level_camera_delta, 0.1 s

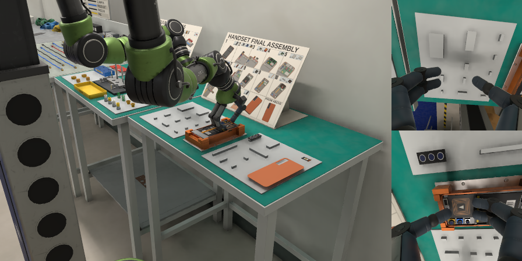R 106 495 1085, 5 100 3, -80 6 -60, 33, tips 0 -17 124, 12 33 131, -12 33 131. L -48 447 1247, 0 100 1, 60 0 -80, 52, tips 0 35 133, 12 -34 134, -12 -34 134. Base. Camera 527, -1 43 90, 100 2 0

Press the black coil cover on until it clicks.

R508504506502500498485t500500500i500484496m500485495 L502501501500500500501t500500500i500500500m500500500
